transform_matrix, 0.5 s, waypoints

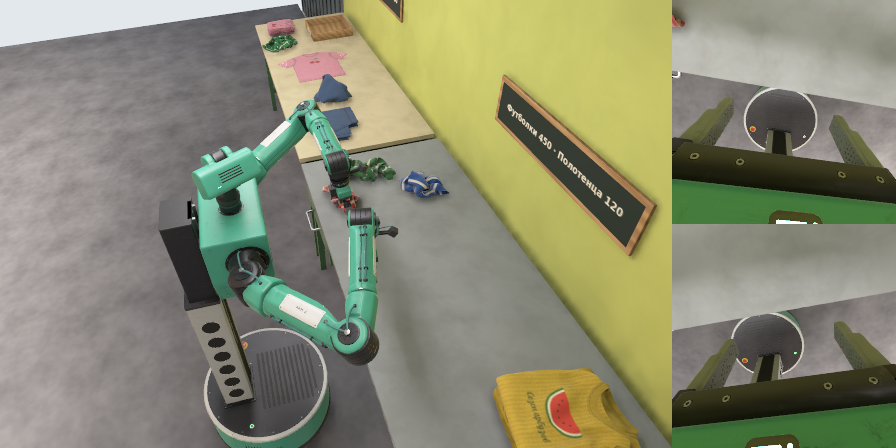R 446 -223 1138, 8 0 -100, 0 -100 0, 110. L 448 77 1142, 10 0 -99, 0 -100 0, 110. Base. Camera 168 -1239 2297, 13 73 -68, 97 -23 -6
right matrix: 0.997 0.002 0.079 0.446 0.002 -1.000 0.000 -0.223 0.079 0.000 -0.997 1.138; gripper: 0.110
left matrix: 0.995 0.004 0.100 0.448 0.004 -1.000 -0.004 0.077 0.100 0.005 -0.995 1.142; gripper: 0.110
base: 0.000 0.000 0.000

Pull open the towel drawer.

right matrix: 0.997 0.002 0.080 0.445 0.003 -1.000 -0.001 -0.223 0.080 0.001 -0.997 1.139
left matrix: 0.995 0.004 0.101 0.447 0.004 -1.000 -0.004 0.077 0.101 0.005 -0.995 1.142
base: -0.067 0.136 0.001
